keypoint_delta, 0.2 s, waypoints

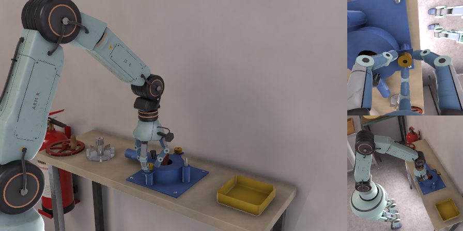R -75 530 1084, 0 100 0, -96 0 -27, 33, tips 0 -24 146, 21 12 147, -21 12 147. Base. Camera 606, 0 32 95, 100 0 0

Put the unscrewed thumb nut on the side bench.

R500499500505501473495501527t500500500i499500500m500500500 B500500500
